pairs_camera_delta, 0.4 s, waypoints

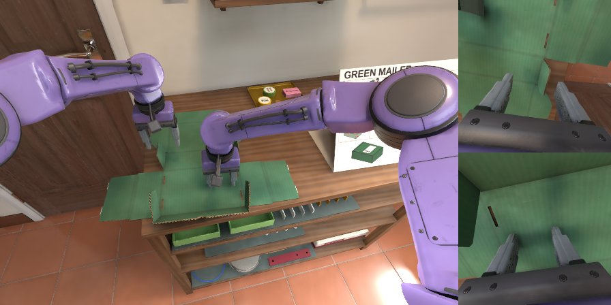R -23 86 657, 0 66 75, -99 9 -8, 55. L -191 -31 644, 0 67 75, -99 10 -8, 70. Base. Head -7 48. Camera 560, 0 -67 -74

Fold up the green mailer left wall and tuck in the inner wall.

R: position x=+0 y=+10 z=+11 rotation rx=-0.2 ry=+0.1 rz=-0.1 grip=+1 | L: position x=-16 y=+24 z=-16 rotation rx=+0.0 ry=+2.6 rz=-2.3 | base forward=+0 left=+0 turn_left=+0.0
